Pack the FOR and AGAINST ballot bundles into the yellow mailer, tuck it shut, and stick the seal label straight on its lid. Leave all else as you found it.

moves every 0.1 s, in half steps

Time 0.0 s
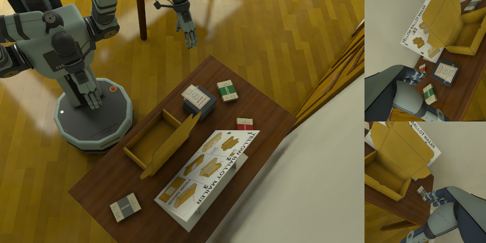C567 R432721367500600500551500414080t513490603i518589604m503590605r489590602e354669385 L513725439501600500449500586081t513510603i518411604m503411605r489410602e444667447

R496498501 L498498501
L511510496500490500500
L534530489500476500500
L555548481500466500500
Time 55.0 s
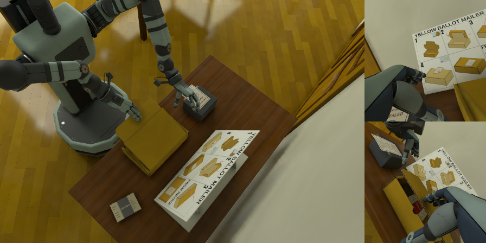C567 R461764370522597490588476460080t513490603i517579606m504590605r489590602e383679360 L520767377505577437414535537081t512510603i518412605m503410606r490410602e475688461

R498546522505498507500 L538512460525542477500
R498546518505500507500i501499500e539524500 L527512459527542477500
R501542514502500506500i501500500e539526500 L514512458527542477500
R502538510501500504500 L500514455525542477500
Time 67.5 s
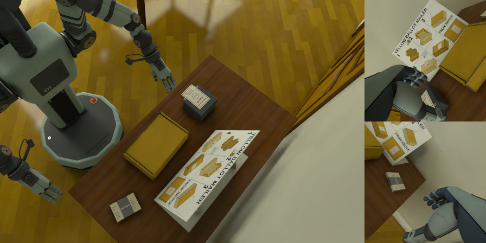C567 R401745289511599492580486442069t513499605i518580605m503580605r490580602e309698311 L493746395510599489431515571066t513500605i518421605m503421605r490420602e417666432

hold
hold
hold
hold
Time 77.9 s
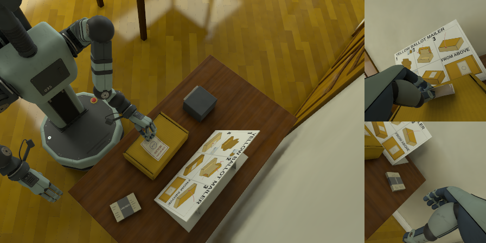C567 R401746289511599492580486442069t513499605i518580605m503580605r490580602e309699310 L479767343527578444414546523000t513464604i519459605m503452603r490453601e441684410

L495522508508500510500
L498510505
hold
Li497516492m501504498r500501500
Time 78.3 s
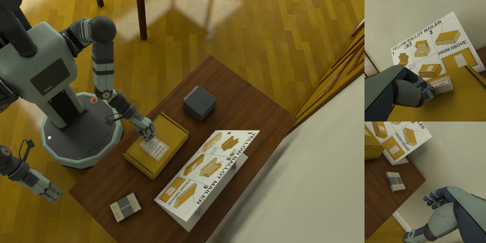C567 R401746289511599492580486442069t513499605i518580605m503580605r490580602e309699310 L478770344524581447412541524000t513464604i519459605m503452603r490453601e442685410

hold
hold
hold
L501498504
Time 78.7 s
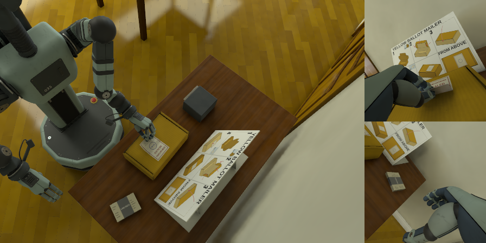C567 R401746289511599492580486442069t513499605i518580605m503580605r490580602e309699310 L478770344524581447412541524000t513464604i518459605m504452603r490454601e442685410

hold
hold
hold
L503498503505504502500t503491497i499508497m500502499
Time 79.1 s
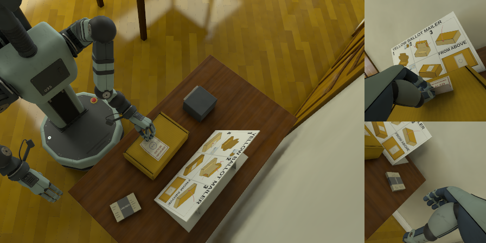C567 R401746289511599492580486442069t513499605i518580605m503580605r490580602e309699310 L478770344524581447412542524000t513464604i518459605m504452603r490454601e442685410

L504498500513508506500t501500500i500501500m500501500
L504498499519510510500t500501500i500499500m500499500r500499500
L505500496524514512500
L505500496527516513500t500501500i500499500m500498500r500498500
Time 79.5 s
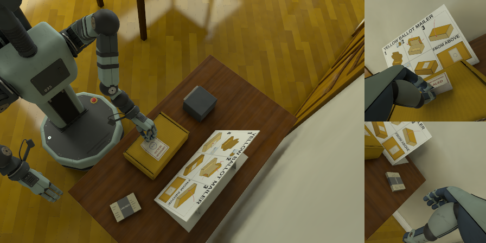C567 R401746289511599492580486442069t513499605i518580605m503580605r490580602e309699310 L479771344515589458412531536000t513467604i518458605m504452603r490453601e445683417

L504498494528516513500i500497500m500498500r500498500
L505500492528516513500t501504499i500492500m500494500r500495500
L505502492527516513500t501510500i500485500m500490502r500491501
L504504494527516513500t501513499i500483499m500489502r500491501
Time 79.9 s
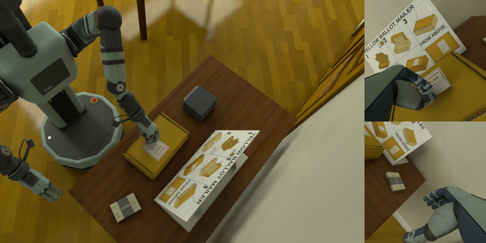C567 R401746289511599492580486442069t513499605i518580605m503580605r490580602e309699310 L480771343503597474415516550005t512469604i518456606m504448603r490450601e447682419

L500504496527516513500t501512500i500489500r500495501
L499504496527516513500t501509500i499496500m499497501
L498506494526516511500t501506500m499500500
L497506497528516511500m500502500
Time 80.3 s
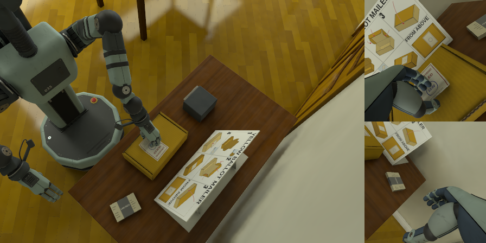C567 R401746289511599492580486442069t513499605i518580605m503580605r490580602e309699310 L480773341490599498422494563029t512483604i518442605m503439605r490443602e447685416

L497506497527514513500t501500500i500501500m500503500
L499504498521512511500t501498500m500503500
L500502500516510507500m500503500
L498502501t501496501
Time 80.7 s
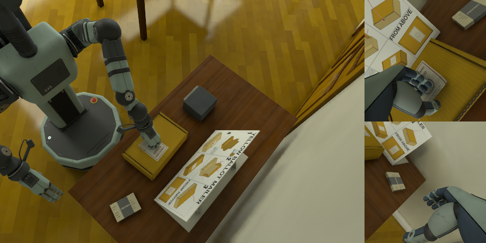C567 R401746289511599492580486442069t513499605i518580605m503580605r490580602e309699310 L479774341483597516430477567027t513483604i518443605m503442605r490443602e446688410

Lt501496501
L499498503t501496501
Lt501497500
Lt501500500i500497500m500497500r500497500
